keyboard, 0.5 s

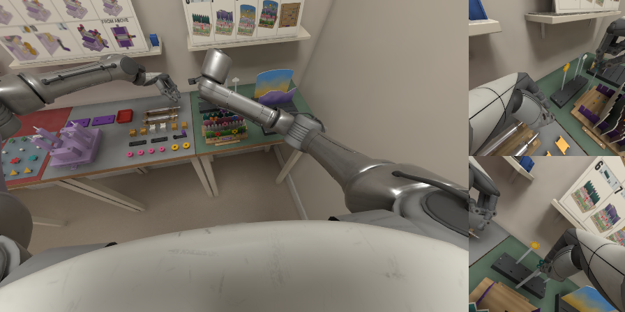R -82 434 608, 3 96 26, -21 -25 95, 0, tips 18 46 133, 18 57 135, 7 48 67, -11 47 60. L -265 484 592, 50 85 -20, -23 -9 -97, 3, tips 16 -36 134, 17 -65 135, 7 -47 80, -11 -43 71. Base. Camera 619, 0 86 50, 100 0 0

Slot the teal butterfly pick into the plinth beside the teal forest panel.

R> d61 f4 s23 k1 e1
